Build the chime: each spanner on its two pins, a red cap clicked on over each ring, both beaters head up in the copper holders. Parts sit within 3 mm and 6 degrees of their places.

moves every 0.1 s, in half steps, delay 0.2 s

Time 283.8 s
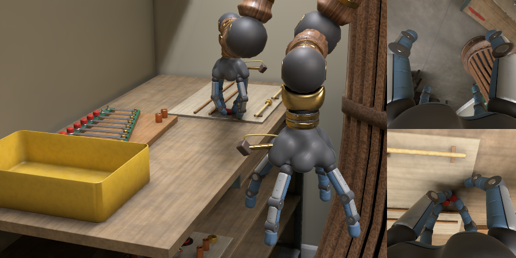C519 R526655768500600500410500456017t500488681i555500679m500525681r450500679e530576665 L541637527500600500421500561196t500610679i610500679m500390679r390500679e568568627

Ri495500500r505500500
Ri495500500r505500500
Ri495500500r505500500
Ri495500500r505500500
Ri495500500r505500500
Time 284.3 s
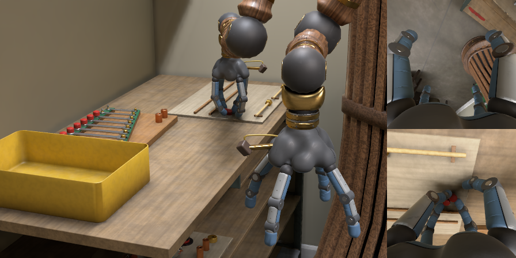C519 R526655768500600500410500456017t500488681i548500679m500525681r457500679e530576665 L541637527500600500421500561196t500610679i610500679m500390679r390500679e568568627

Ri495500500m500494498r499500500
Ri495500500r499500500
Ri495500500
Ri495500500
Ri495500500
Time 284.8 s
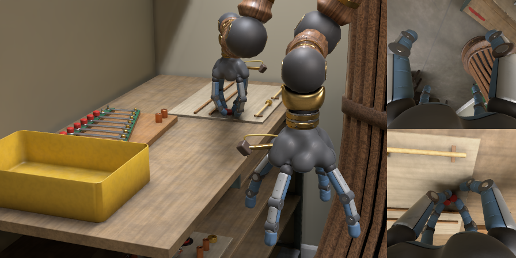C519 R526655768500600500410500456017t500488681i540500679m501525681r458500679e530576665 L541637527500600500421500561196t500610679i610500679m500390679r390500679e568568627

Ri495500500
Ri495500500
Ri495500500
Ri495500500
Ri495500500
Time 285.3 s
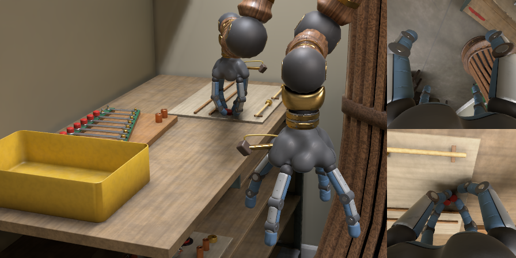C519 R526655768500600500410500456017t500488681i533500679m501525681r458500679e530576665 L541637527500600500421500561196t500610679i610500679m500390679r390500679e568568627

Ri495500500
Ri495500500
Ri495500500
Ri495500500
Ri495500500
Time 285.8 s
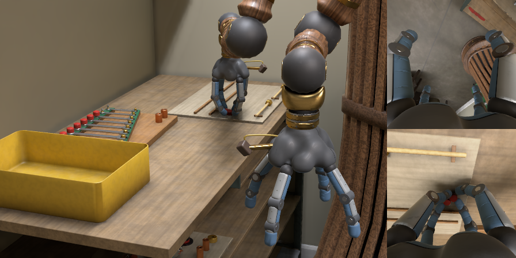C519 R526655768500600500410500456017t500488681i526500679m501525681r458500679e530576665 L541637527500600500421500561196t500610679i610500679m500390679r390500679e568568627

Ri494500500
Ri494500500
Ri494500500
Ri497500500
Rt500508496i495500497m499489495r505500498
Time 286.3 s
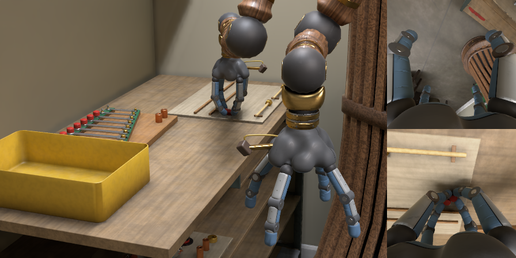C519 R526655768500600500410500456017t500488681i519500680m501525681r458500679e530576665 L541637527500600500421500561196t500610679i610500679m500390679r390500679e568568627

Rt500511494i491500494m499485493r510500497
Rr510500497
Rr508500497
Rm500485493r507501498
Ri492501496
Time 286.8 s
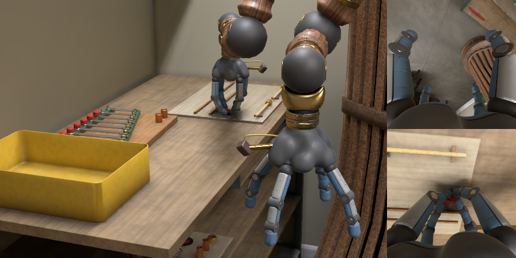C519 R526655768500600500410500456016t500489681i517499679m501525681r461499678e530576665 L541637527500600500421500561196t500610679i610500679m500390679r390500679e568568627

hold
hold
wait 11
Rm500484492r506502498
hold
hold
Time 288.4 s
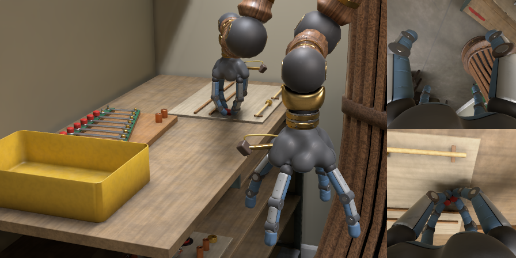C519 R526655768500600500410500456016t500489681i517500679m501525681r461500678e530576665 L541637527500600500421500561196t500610679i610500679m500390679r390500679e568568627

hold
hold
R502498500500500500500
hold
hold
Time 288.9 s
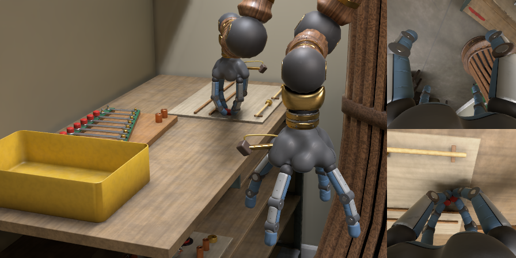C519 R526655768500600500410500456016t500489681i517500679m501525681r461500678e530576665 L541637527500600500421500561196t500610679i610500679m500390679r390500679e568568627

hold
Rt500506497i495501498m500490496r504500499
Rt500501500i499500500m500498500r501500500
Rt500499500i501500500m500501500r499500500
Rt500499500i501500500m500501500r498500500
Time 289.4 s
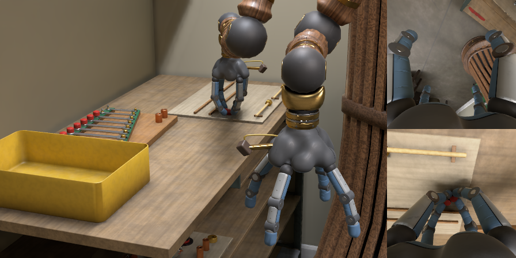C519 R526655768500600500410500456017t500489681i518500679m501525681r461501678e530576665 L541637527500600500421500561196t500610679i610500679m500390679r390500679e568568627

Rt500498499i502500499m500502499r498500499
Rt500498499i502500499m500503499r497500499
Rt500489500i506500499m499505499r494500500
Rt500488499m499502499r496500501
Ri504500501m499498499r498500501
